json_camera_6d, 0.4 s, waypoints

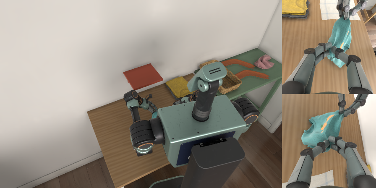R 230 114 1425, -65 46 60, -37 -89 27, 0, tips 0 -7 146, 12 7 148, -12 11 146. L 94 105 1440, 67 38 64, 29 66 -70, 0, tips 0 13 146, 12 0 147, -12 -3 146. Base. Camera 1297, -3 -68 -74
{"right": {"position": [0.230, 0.114, 1.425], "rotation": [-0.661, 0.047, -0.749, -0.372, -0.887, 0.273], "gripper": 0.000, "thumb": [0.000, -0.007, 0.146], "index": [0.012, 0.007, 0.148], "middle": [-0.012, 0.011, 0.146]}, "left": {"position": [0.094, 0.105, 1.440], "rotation": [0.683, -0.652, -0.331, 0.288, 0.656, -0.698], "gripper": 0.000, "thumb": [0.000, 0.013, 0.146], "index": [0.012, 0.000, 0.147], "middle": [-0.012, -0.003, 0.146]}, "base": [0.000, 0.000, 0.000]}

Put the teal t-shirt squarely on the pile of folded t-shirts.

{"right": {"position": [0.262, -0.037, 1.404], "rotation": [-0.603, 0.372, -0.706, -0.542, -0.840, 0.021], "gripper": 0.000, "thumb": [0.000, 0.007, 0.139], "index": [0.012, -0.007, 0.142], "middle": [-0.012, 0.003, 0.143]}, "left": {"position": [0.123, 0.004, 1.372], "rotation": [0.456, -0.833, -0.314, 0.424, 0.513, -0.746], "gripper": 0.000, "thumb": [0.000, 0.007, 0.143], "index": [0.012, 0.005, 0.144], "middle": [-0.012, 0.001, 0.145]}, "base": [0.000, 0.000, 0.000]}
